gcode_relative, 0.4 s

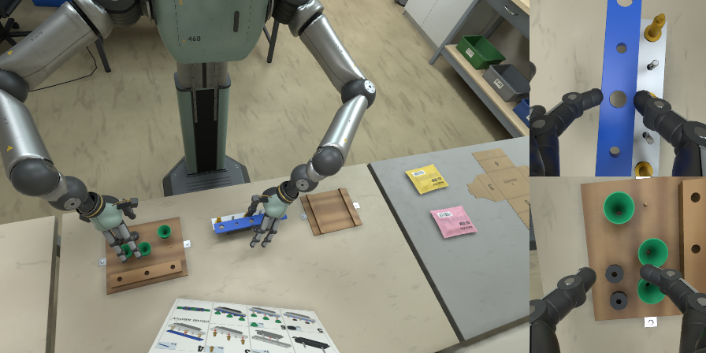R 521 -309 123, 1 37 -93, 100 0 2, 40, tips 0 -29 145, 23 103 129, 0 28 146, -23 98 133. L 581 38 126, 5 -53 -85, -100 -1 -5, 26, tips 0 23 144, 23 -78 145, 0 -20 145, -23 -77 145. Base. Camera 910 -149 972, -47 27 -84, 27 95 15

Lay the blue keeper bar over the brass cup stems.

T1 G91 G1 X-2.4 Y-30.2 Z-5.5 A-10.6 B-0.4 C12.2 S39.6
T1 M100 (ring) 0.0 -1.0 0.9
T2 G91 G1 X0.3 Y0.1 Z-0.3 A0.0 B0.0 C0.0 S11.0
